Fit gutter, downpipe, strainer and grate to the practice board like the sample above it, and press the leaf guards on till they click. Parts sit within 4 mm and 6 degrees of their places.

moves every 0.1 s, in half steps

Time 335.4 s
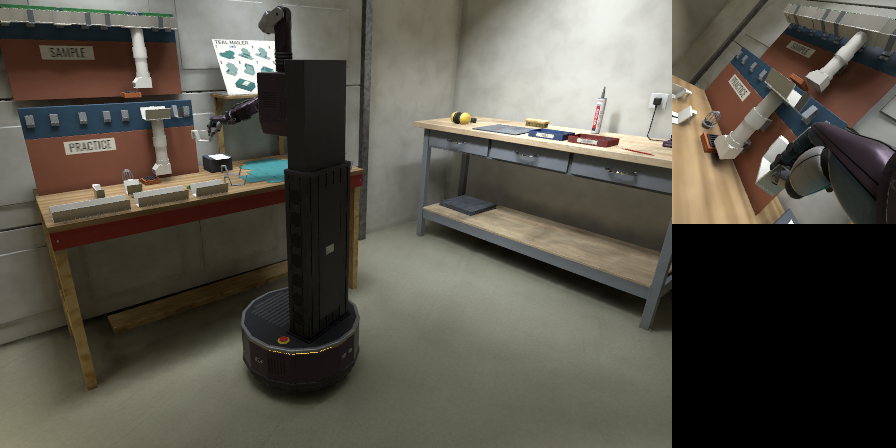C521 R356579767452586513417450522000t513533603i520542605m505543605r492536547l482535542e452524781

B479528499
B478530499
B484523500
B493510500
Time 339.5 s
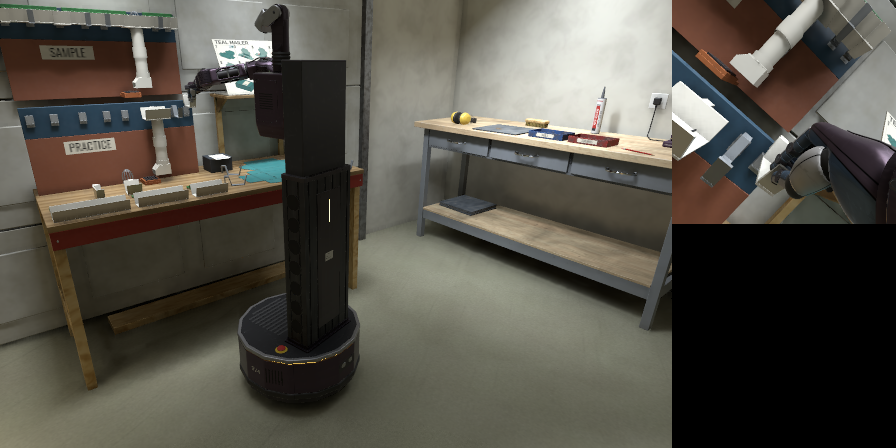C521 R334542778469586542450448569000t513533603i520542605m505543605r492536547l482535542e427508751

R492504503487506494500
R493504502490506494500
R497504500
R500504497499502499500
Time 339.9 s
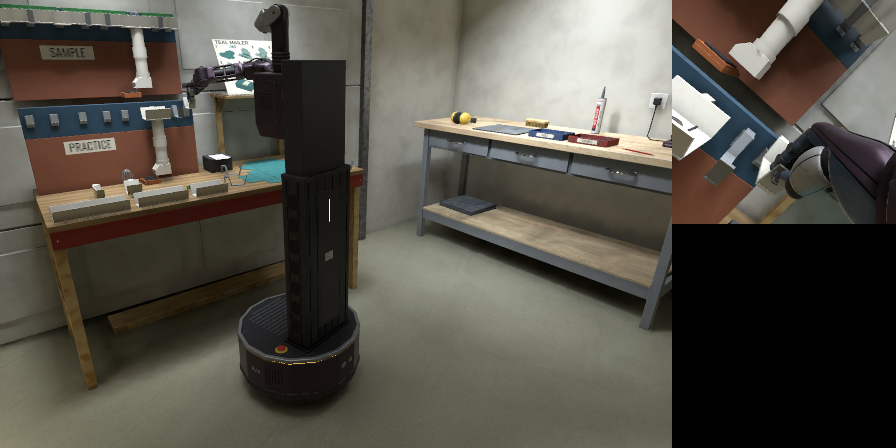C521 R332543779474589537450454574000t512533603i520542605m505543605r492536547l482535542e424508749

R500508497497500500500
R500508497496500499500
R500506497
hold
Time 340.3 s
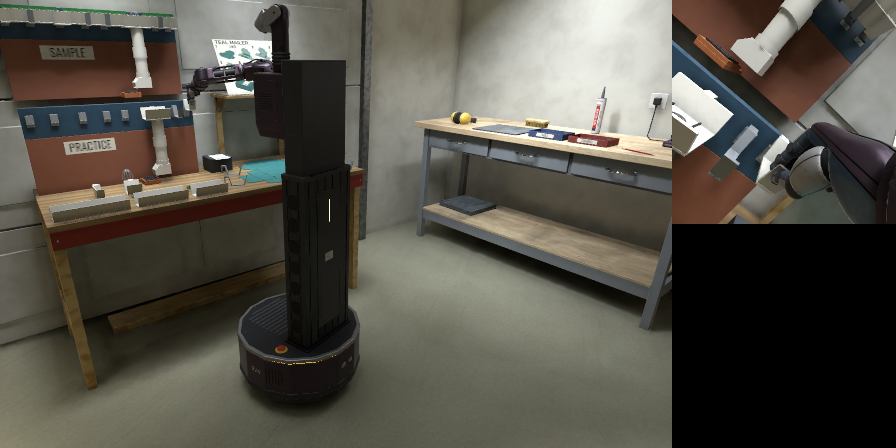C521 R332545779474590535450456575000t512533603i520542605m505543605r492536547l482535542e424509749

hold
hold
R500502497493500493500
R499508499484498488500
R499516499484498488500
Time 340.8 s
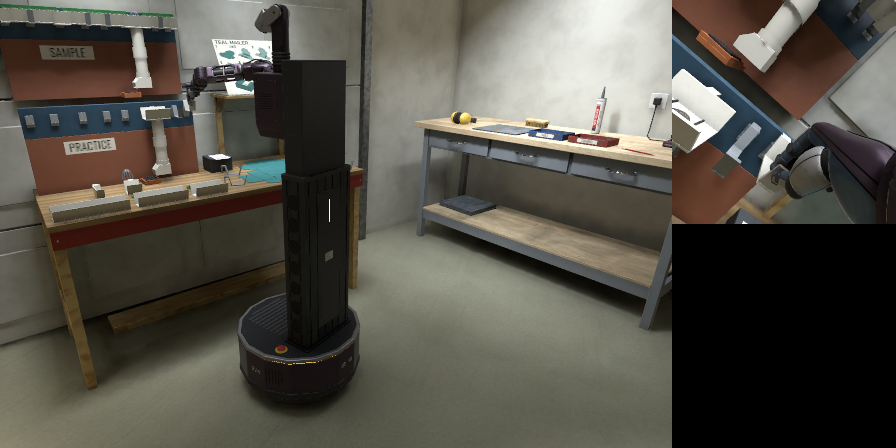C521 R332546779478593530448463577000t512533603i520542605m505543605r492536547l482535542e423510748

R501520499490500494500
R503520497
R501520496501500501500
R501516496503500503500
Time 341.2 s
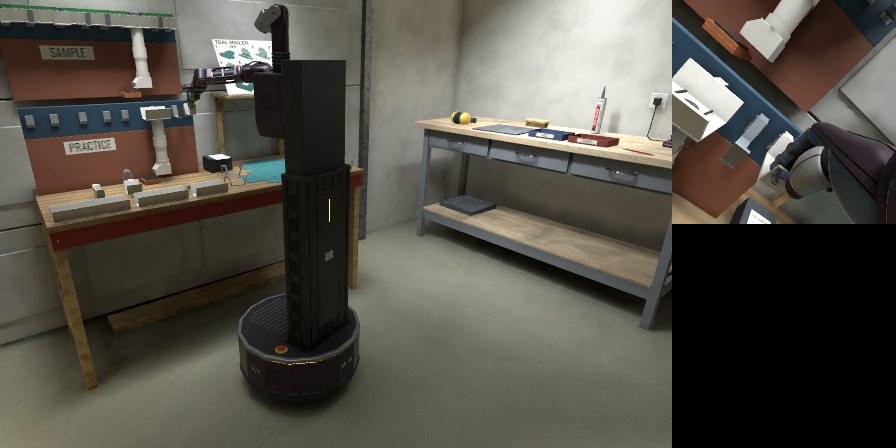C521 R332550779481595526447468578000t512533603i520542605m505542605r492536547l482535542e422512748

R501510496503500503500
R501504496
hold
hold
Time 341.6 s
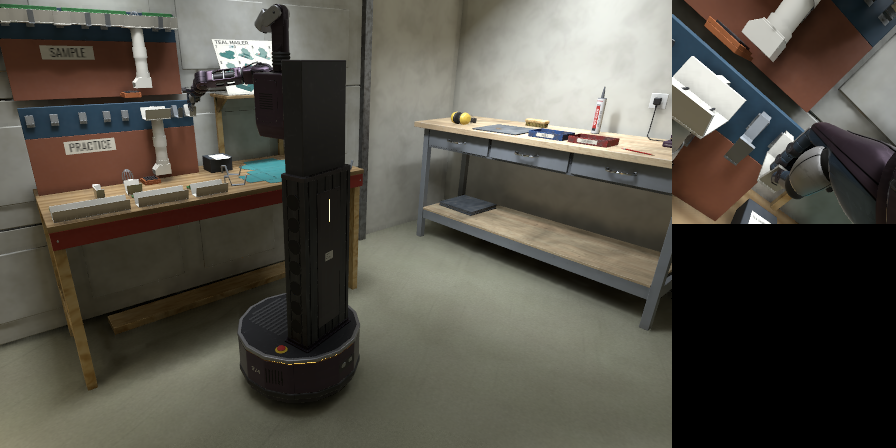C521 R332552779479594528447465578000t512532603i520541605m505542604r492536547l482535542e422513748

Rt504527486i496486493m499486491
R503498497t500501500i500499500m500499500
Rt500498500i500502500m500502500
R501496496t500497500i501504500m501504500
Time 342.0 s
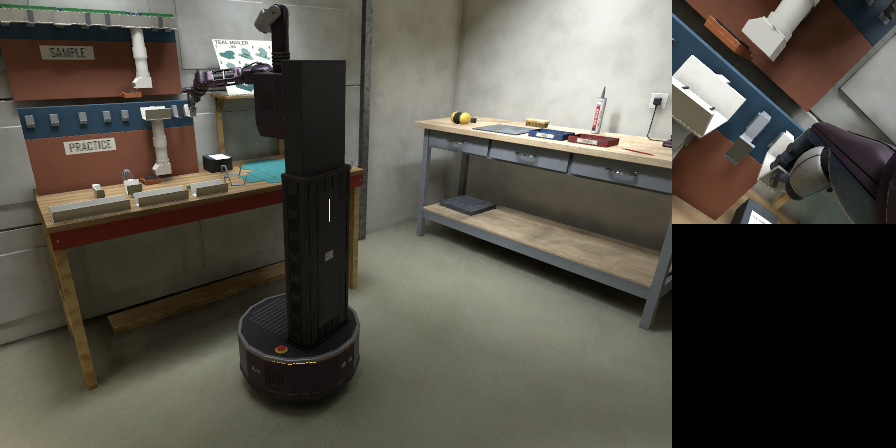C521 R332552779479594527447466578002t512530604i520543606m505544605r492536547l482535542e423513749

Rt500491499i500512499m500511499r500500501l500500501
Rt501484500i500518498m500517500r500497503l501497503
Rt501491501i500517498m500511501r500498505l500499504
Rt500494501m500508501r500499503l500499505
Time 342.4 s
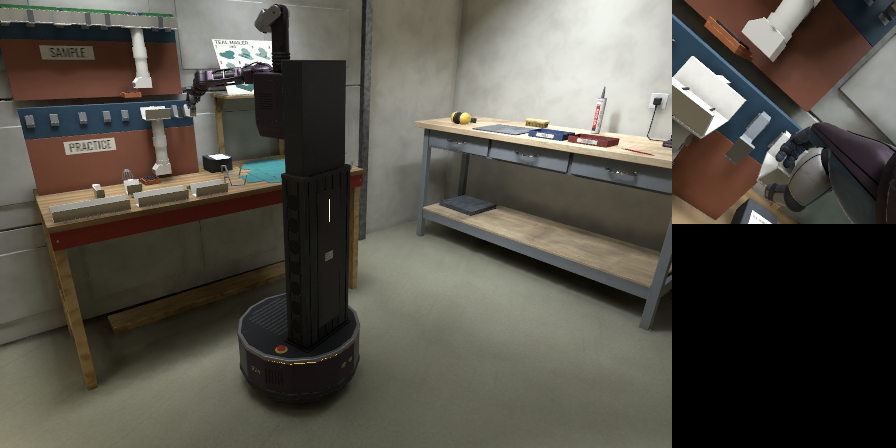C521 R332552779479594527447466578029t513517604i520560604m505559605r492534551l482533546e422513748

Rt500496500i500507501m500506500r500500502l500500504
Rr500501503l501499503
Rl501499502
Rt500499500r500500503
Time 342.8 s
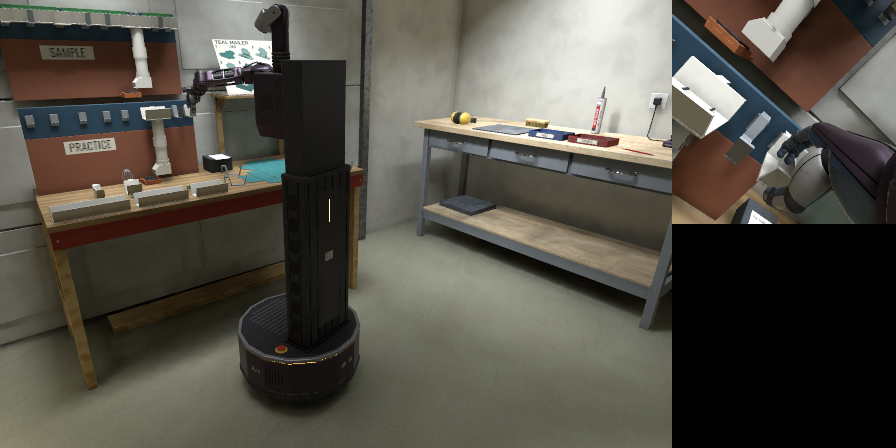C521 R332552779479594527447466578038t513514604i520564605m505564605r492534554l482533550e422513748

hold
hold
R511476488503498500500t500501500i500499500m500499500e512478505
R523458475503492500500t501514498i500493499m500494499e529462515
R542472462501482501500t500504500i500496500m500496500e554468535
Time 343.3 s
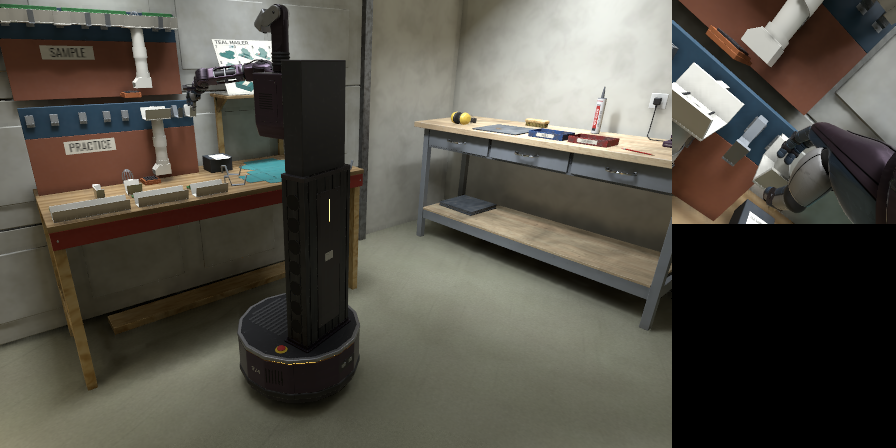C521 R334548776478594528446465576034t513517604i520563605m505563605r492534555l482532550e425509750

R557504454500470500500t501517496i499491498m500492498r500500499l500501499e574486550
R562536451500464500500t500499500i500500501m500500501r500500501l500501500e575504551
R562556448500462500500t500495501i500502501e574518547
R562570445500462500500t499491502l500500501e572532543
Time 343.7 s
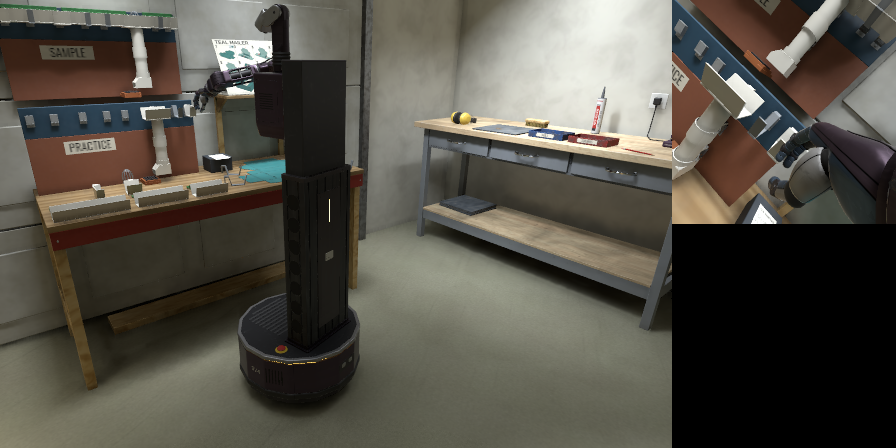C521 R347553767472593523429464561023t513523603i520559605m505559605r492534555l482533550e441509760

R562572448500462500500e567536536
R562578448500462500500
R561578450499464501500
R560580451500464500500
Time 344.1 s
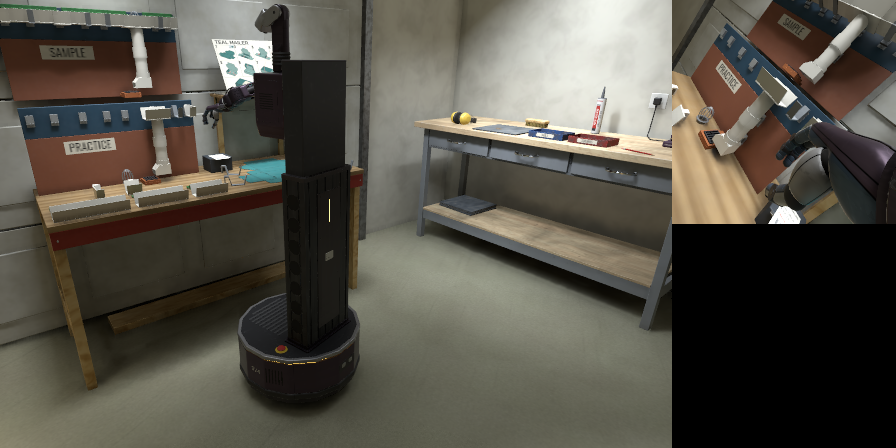C521 R359569756466593515416463540030t513518604i520561606m505560605r492534556l482533550e454518767

R557574454500464500500
R547564459500470500500
R535548470500478500500e530526505
R519524482500488500500
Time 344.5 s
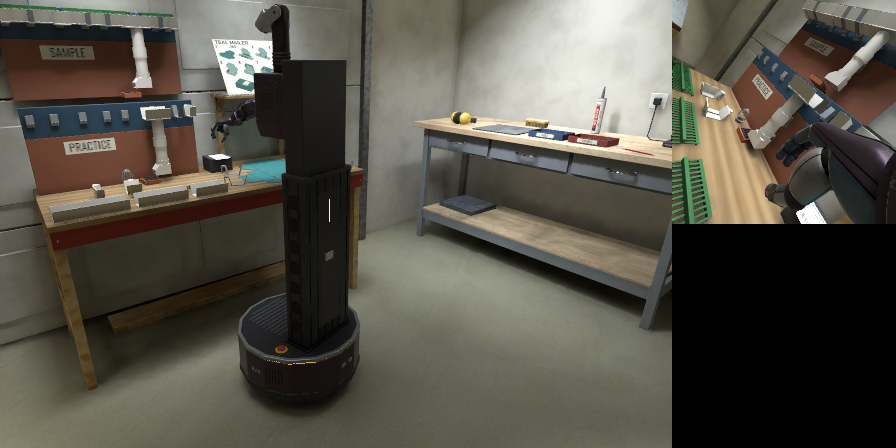C521 R369582748463593508410462521030t513518604i520561606m505560605r492534556l482533550e463527769

R507508493
hold
hold
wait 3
R499500499
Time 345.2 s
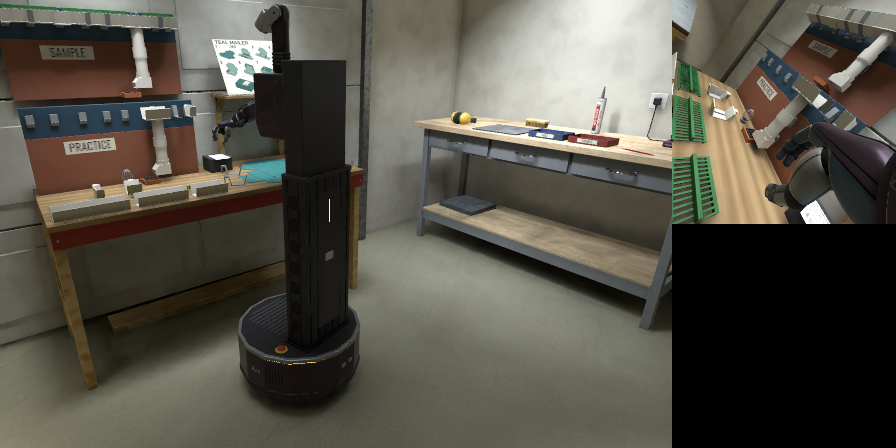C521 R370583748463593507409463519030t513518604i520561606m505560605r492534556l482533550e463527770

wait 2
R500498497
hold
B501496500
B504485500
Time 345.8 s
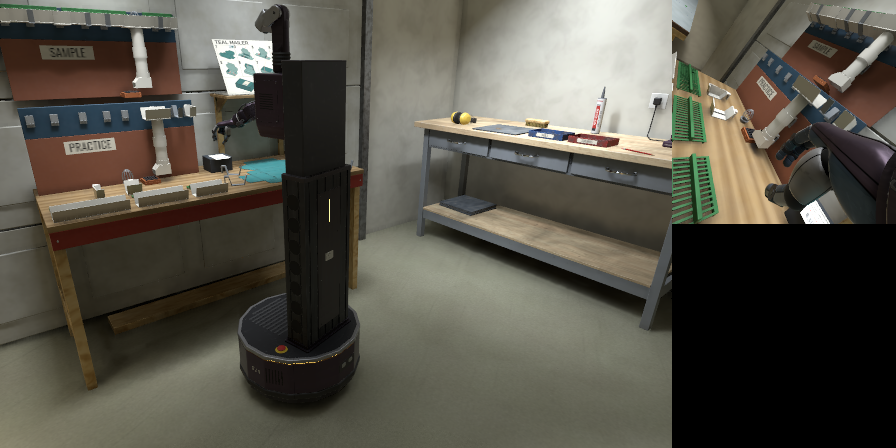C521 R370583748463593507409463519030t513518604i520561606m505560605r492534556l482533550e464527770

B509471500
B512461500
B513457500
B511462501
